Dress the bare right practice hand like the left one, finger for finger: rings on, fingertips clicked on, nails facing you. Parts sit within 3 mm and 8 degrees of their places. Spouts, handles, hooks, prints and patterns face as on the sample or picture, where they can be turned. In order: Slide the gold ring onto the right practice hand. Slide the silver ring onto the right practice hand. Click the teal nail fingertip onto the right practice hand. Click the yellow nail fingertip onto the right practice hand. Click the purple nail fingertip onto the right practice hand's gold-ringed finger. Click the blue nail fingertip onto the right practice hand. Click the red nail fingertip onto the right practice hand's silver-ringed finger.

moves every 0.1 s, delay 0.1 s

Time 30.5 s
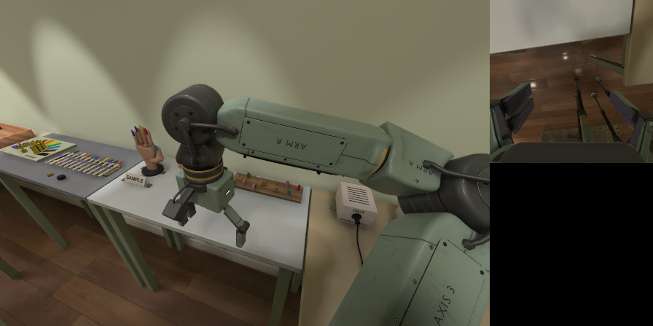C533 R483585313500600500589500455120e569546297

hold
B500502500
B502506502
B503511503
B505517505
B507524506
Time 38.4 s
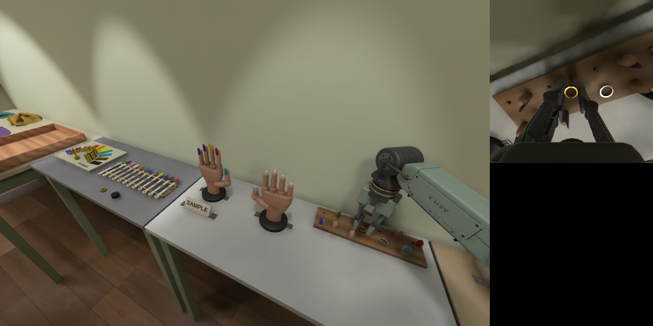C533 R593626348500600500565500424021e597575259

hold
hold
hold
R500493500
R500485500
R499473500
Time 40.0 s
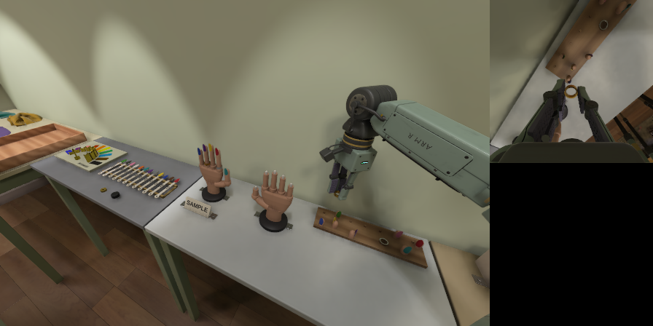C533 R564590353501600500513500401021e588551268

R452470508500528500500e480478520
R451471508500528500500e480484523
R451475508500527500500e481490526
R453482508500523501500e483495526
R459491507500519501500e485495521
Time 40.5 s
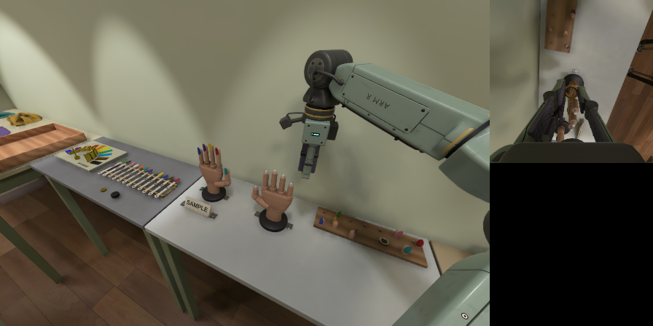C533 R542576356501600500469500405021e577540280

R472502505500512500500e492500514
R486509502500506500500e500506508
R496509501e503509504
hold
hold
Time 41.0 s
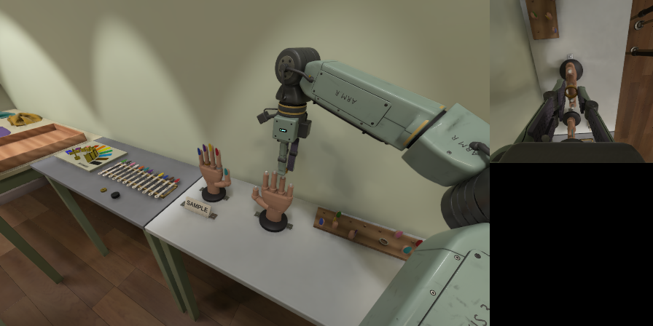C533 R527576359500600500448500415021e574541287

hold
R500504500
R500509500501500500500
R500512500
R501511500
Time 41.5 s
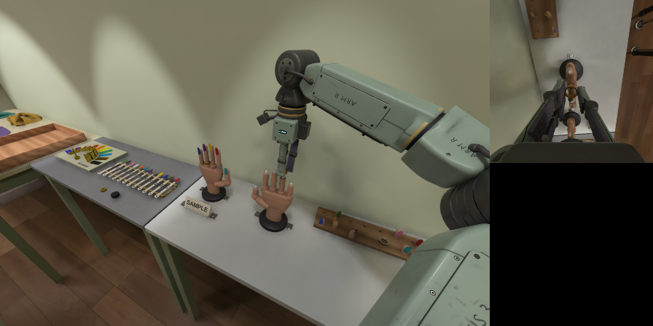C533 R526577359500600500448500415021e574542287

R500510500
R500509500
R500506500
hold
hold
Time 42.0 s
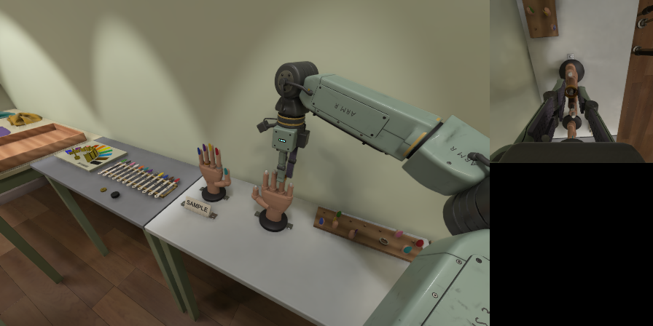C533 R527582359500600501448500415021e576544286

hold
R500506500
R500513500
R500519500
R500521500
R500519500
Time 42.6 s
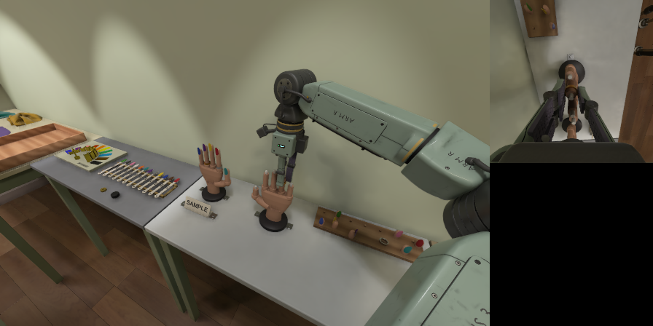C533 R527586359500600500448500415021e577546286

R500514500
R500507500
hold
hold
hold
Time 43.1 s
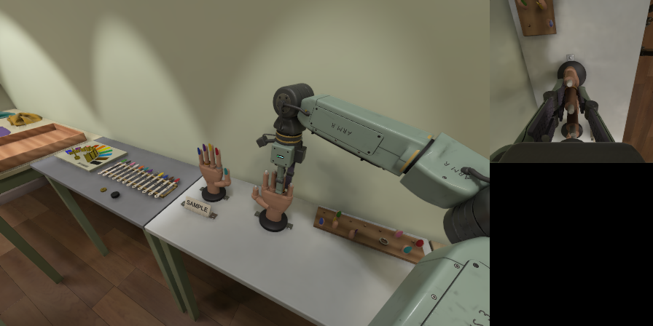C533 R527593359500600501448500415021e579549286

R500500500500500500512
hold
hold
hold
hold
hold
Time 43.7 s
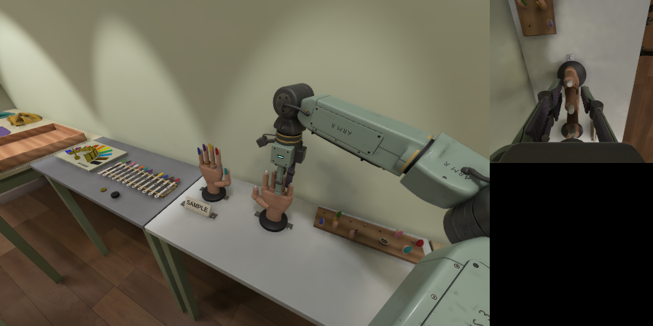C533 R527593359500600501448500415033e579549286

R500497500
R500490500
R500480500
R500469500
R507464498
R521466494500499500500
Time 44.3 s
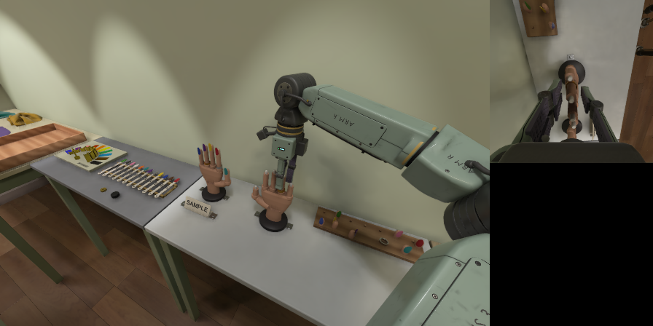C533 R527587359500600501448500415033e577546286

R537478489
R549492486499498500500
R553507485
R554515485500498500500
R553520485500498500500
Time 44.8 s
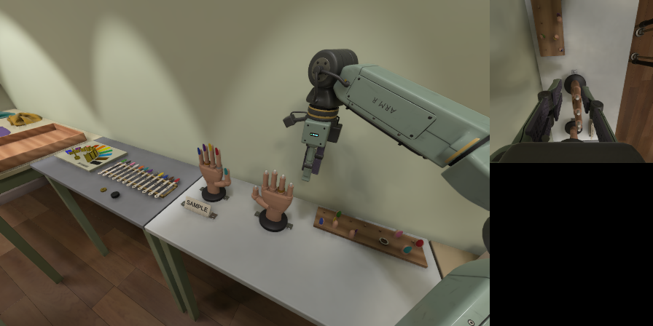C533 R545577354500600500450500414033e582545276

R552524485500498499500
R549526486500498499500
R550527486500498499500
R551526486500498500500e510510473
R551527486500498500500e506503473
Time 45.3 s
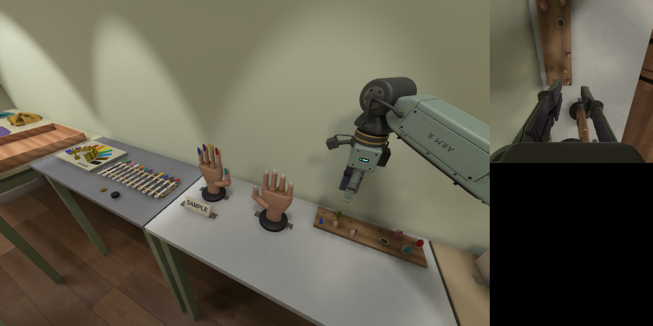C533 R572589346500600501453500412033e591556262

R550525486500498500500
R549526486500498499500
R545528487500498499500
R535531490
R523529494500499500500
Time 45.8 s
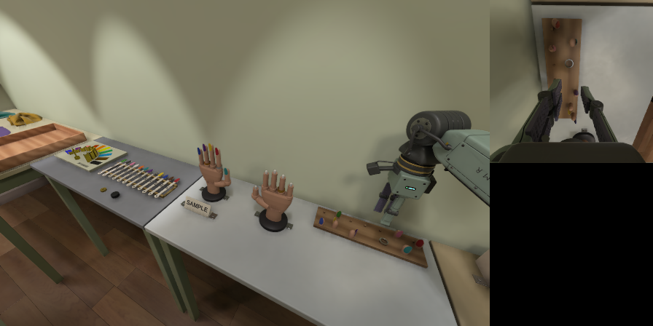C533 R595601340500600500456500410033e595561251

R511523497
R503514499
R500506500500500499500
hold
R500500500
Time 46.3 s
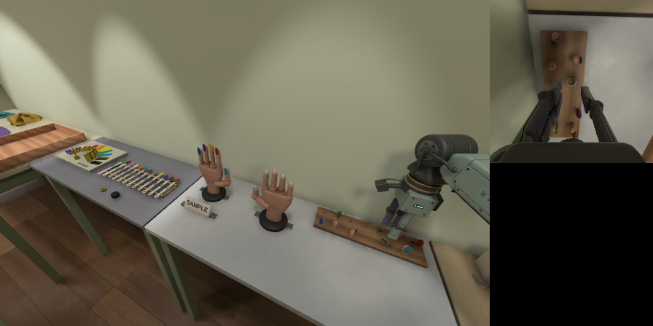C533 R603613338500600500457500410033e597567248

hold
R500502500
R500506500
R500512500
R500518499
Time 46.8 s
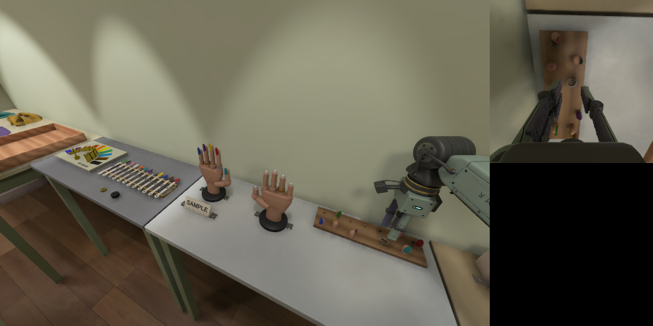C533 R603614338500600500457500410033e597567248

R499521499
R499521500
R500517500
R500514500
R500509500
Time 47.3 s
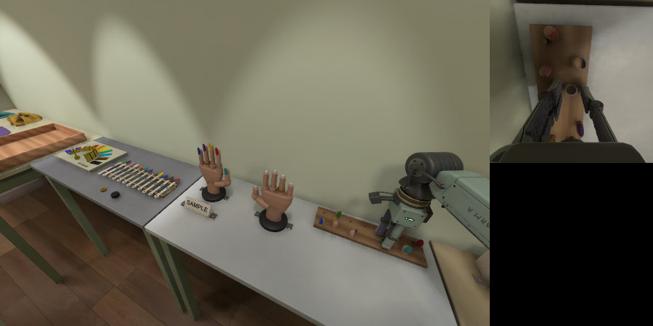C533 R603624337500600500457500410033e598572248

hold
hold
R500500500500500500490
R500500500500500500482
hold
hold
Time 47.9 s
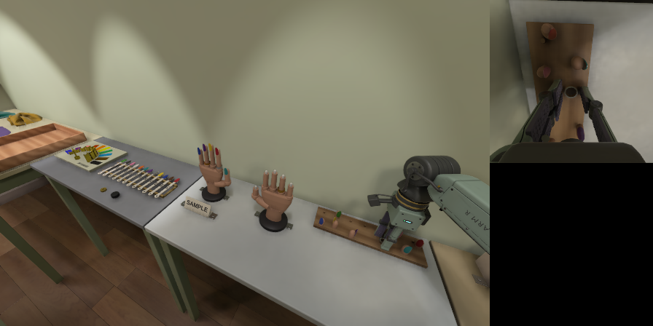C533 R603625337500600500457500410031e598573247

hold
hold
hold
R500500500500500500490
hold
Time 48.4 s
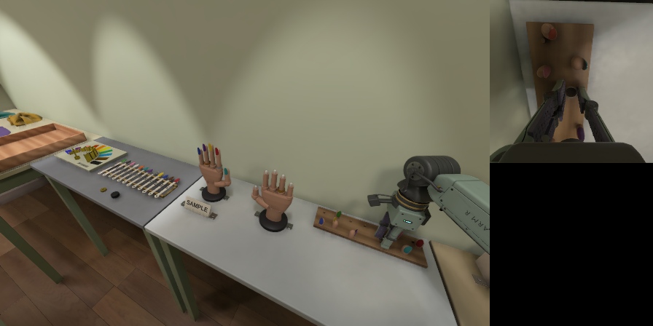C533 R603625337500600500457500410021e598573247

hold
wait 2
R500493500
R500485500
R500473500
R497464501
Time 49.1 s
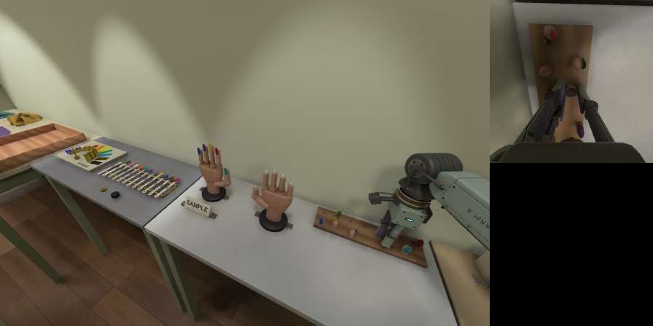C533 R603622337500600500457500410020e597572248

R485459505500499500500
R472461509
R459466513500498500500
R453471515500497500500
R449474516499497500500
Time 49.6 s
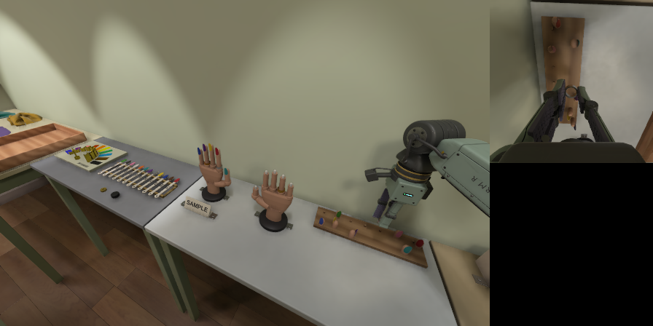C533 R593604340500600501458501409020e595562252

R449475516499497501500
R450476516500497501500
R450475515
R451475515500498500500
R450475516500497500500
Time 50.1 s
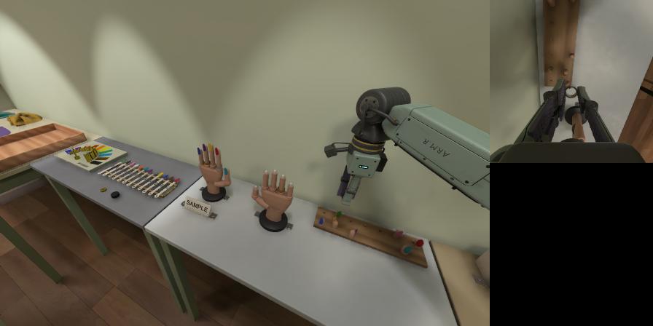C533 R570592348500600500463500407020e590553264

R449474517500497501500
R450475516500497501500
R450475516
R450476515500498500500
R449477516501497500500
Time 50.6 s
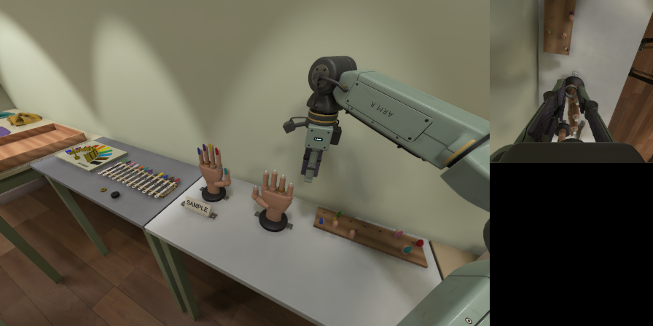C533 R544579356500600500467500406020e580544279

R448481516501497500500
R454493514500498500500
R464505511500498500500e486509527
R479513507e497517520
R491515504e503514509
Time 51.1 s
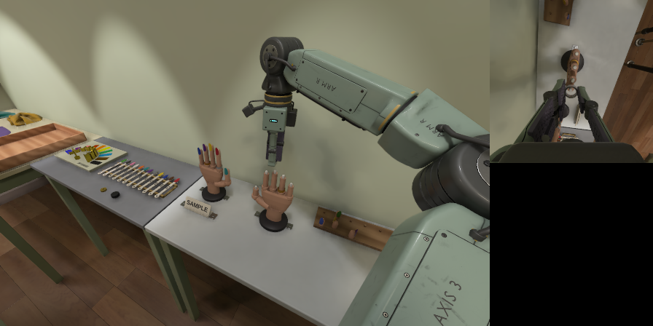C533 R518572363501600500471500404020e567540294

R499510501
hold
hold
hold
R500504500
R500507500
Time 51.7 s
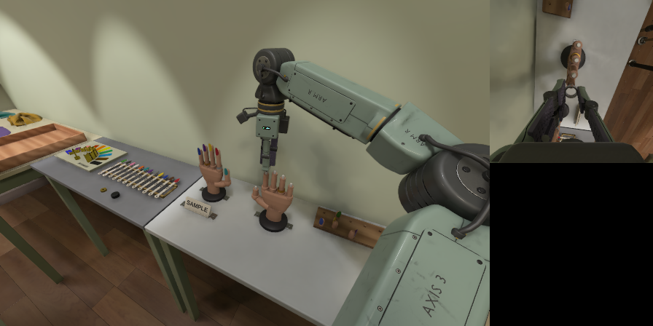C533 R515576364500600500472500404020e568543296

R500510500
R500509500
R500509500
R500508500
R500508500
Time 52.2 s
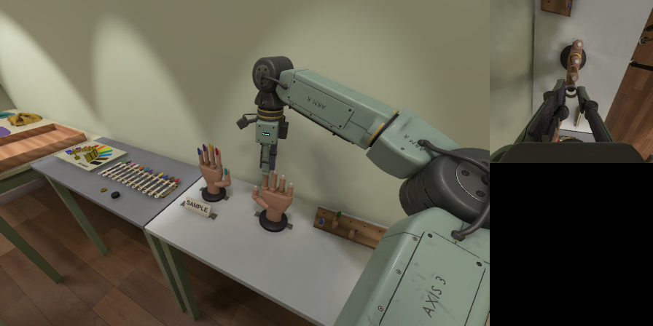C533 R515580364500600500472500404020e569545297

R500507500
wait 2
R500500500
hold
R500501500
R500506500
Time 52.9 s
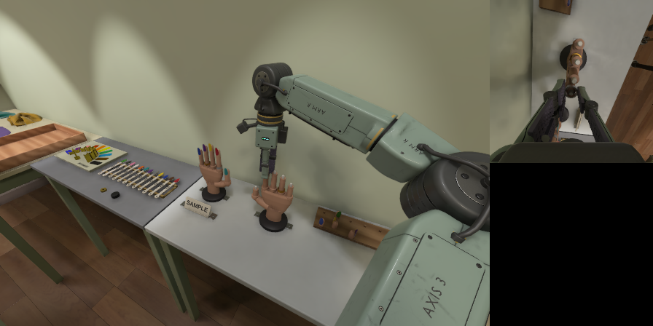C533 R515583364500600500472500404020e570546297

R500513500
R500519500
R500521500
R500518500
R500514500
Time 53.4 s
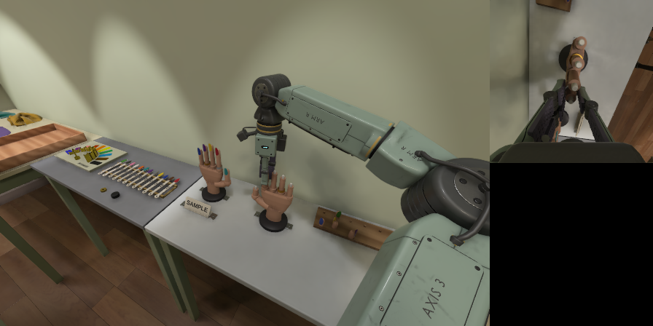C533 R515590364500600500472500404020e571549297

hold
hold
R500500500
hold
R500500500500500500512
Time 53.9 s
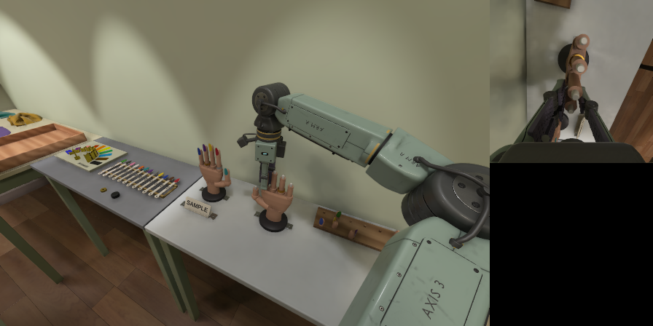C533 R515593364500600500472500404020e572551297

hold
hold
hold
R500499500
R500494500
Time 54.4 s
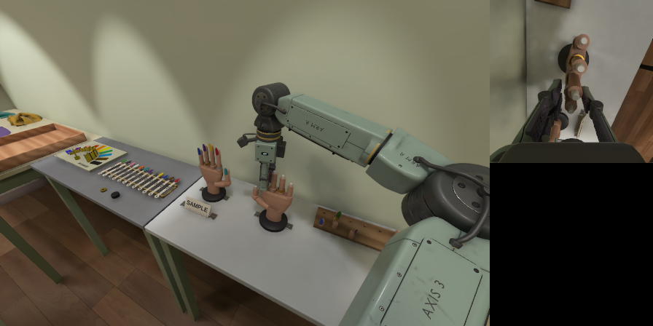C533 R515593364500600500472500404033e572551297

R500487500
R500475500
R500466500
R502461499
R507461497
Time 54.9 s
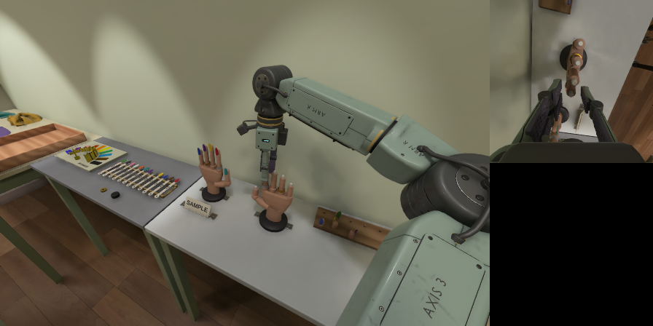C533 R515582364500600500472500404033e570547297

R522470492
R538482487500501500500
R550496483
R553505481
R551513482499501500500
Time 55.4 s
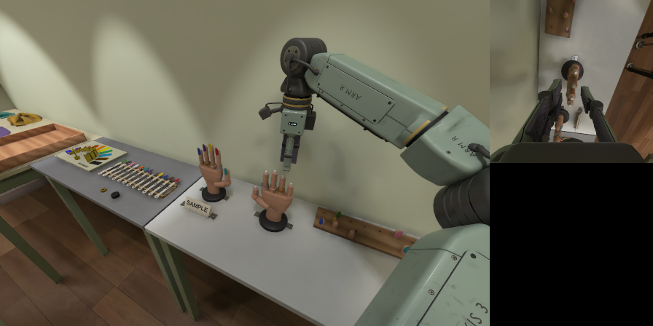C533 R531572359500600501471501404033e574543288

R550517482
R551520482
R551521482500501500500
R549521482e517514468
R549521483e512503464
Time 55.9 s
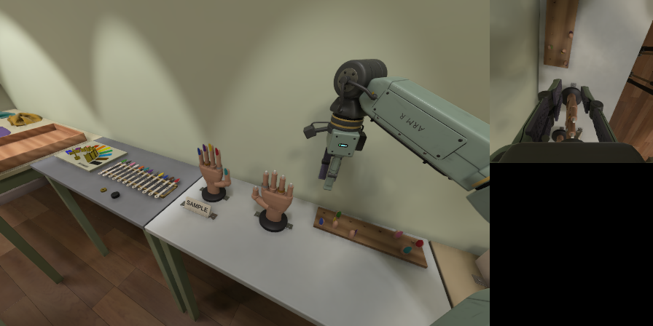C533 R557581350499600500469500405033e587552272

R549521483e510503465
R550521482500501499500
R549522482
R549522483
R550522482500501500500e505507476
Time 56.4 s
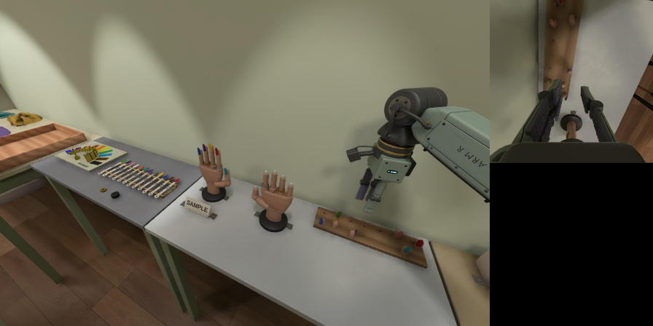C533 R583592341500600500469500405033e593556256

R551522482e502500476
R550521482e502503479
R548522483500501499500
R539526486
R529529490
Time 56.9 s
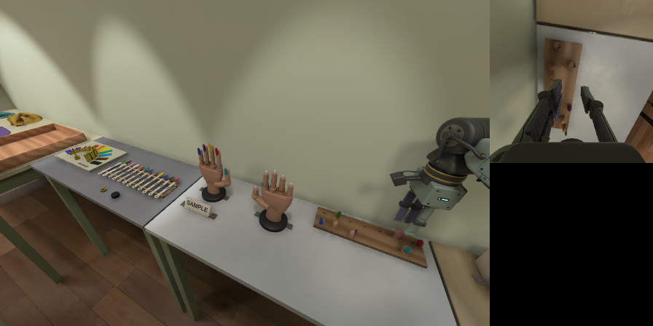C533 R608603332500600500467500406033e595561245

R515524495
R506518498
R500510500
R499504500
hold
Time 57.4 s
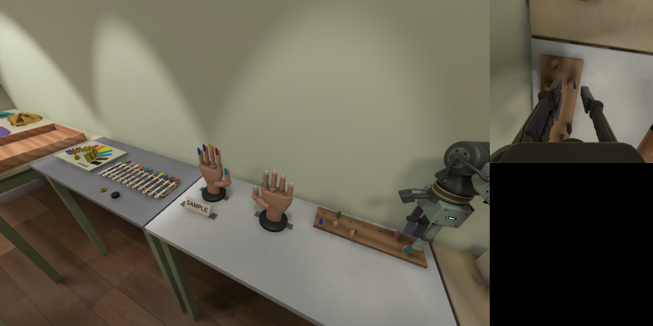C533 R614613330500600500467500406033e597566242

hold
hold
R500505500
R500512499
R500519499
R500522500
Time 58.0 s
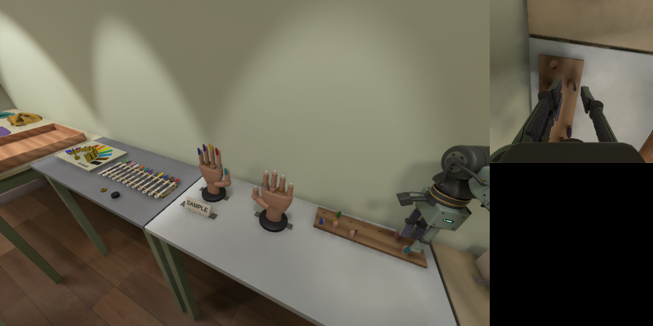C533 R614616330500600500467500406033e597567242

R500520500
R500515500
R500508500
hold
hold
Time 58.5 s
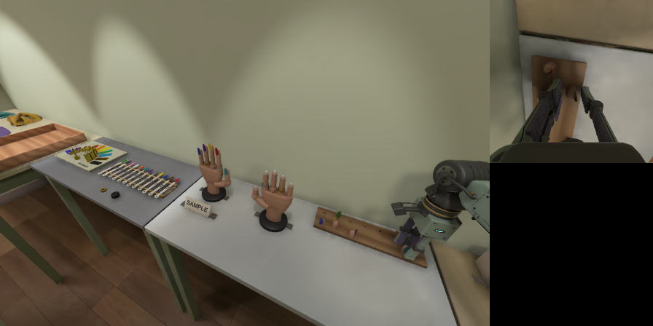C533 R614624330500600500467500406033e598572241

R500500500500500500467
hold
hold
hold
hold
